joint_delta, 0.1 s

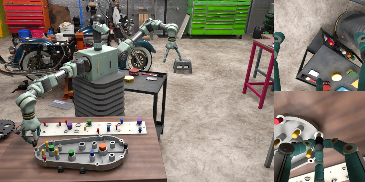R joints 86 75 -72 37 -143 121 -70, 368 -755 1102, 0 0 -100, -99 17 0, 15, tips 0 -17 146, 14 8 146, -12 7 146. L joints -17 129 22 94 -87 107 -107, 413 435 1300, 0 0 -100, 0 -100 0, 142, tips 0 82 147, 71 -41 147, -71 -41 147. Torso joints 482. Base. Camera 1482 -1204 1909, -60 68 -42, 75 66 1

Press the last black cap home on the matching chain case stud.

R500500500501500498502485t500506498i493496497m507496496 L498501501498501500499500 B500500500
